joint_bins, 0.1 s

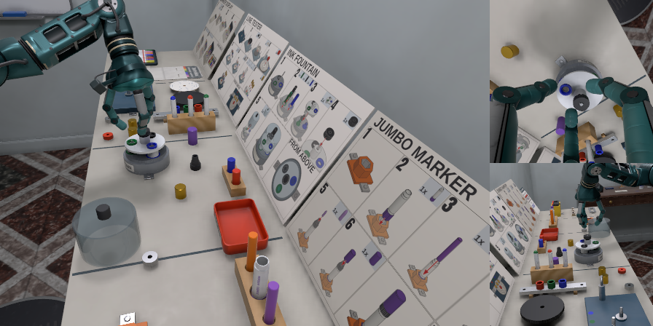R joints -19 18 94 -43 -109 -102, 472 59 979, 0 -1 -100, -27 96 -1, 44, tips 0 -30 153, 26 15 152, -26 15 152. Torso joints 825. Camera 447 -706 1361, 31 78 -55, 94 -34 4

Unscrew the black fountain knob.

124 135 113 129 124 145 76 128 128 128 128 128 128 128 128 128 128
